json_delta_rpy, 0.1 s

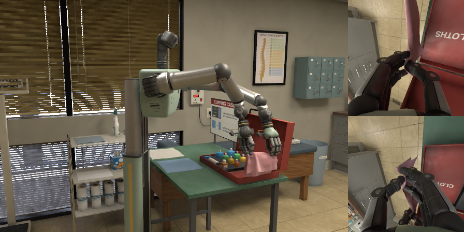R 572 -75 185, 23 -32 -92, -55 74 -39, 0, tips 0 -11 146, 23 -4 144, 0 6 149, -23 -2 145. L 714 27 163, 23 -31 -92, -54 75 -39, 0, tips 0 9 146, 23 1 145, 0 -8 149, -23 1 145. Base. Camera 520 -1669 631, -23 96 -15, 97 23 0

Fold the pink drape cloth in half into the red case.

{"right": {"position": {"x": 2.1, "y": -2.6, "z": -6.2}}, "left": {"position": {"x": 1.6, "y": -2.4, "z": -6.6}, "rotation": {"roll": -0.1, "pitch": -0.2, "yaw": 0.1}}}
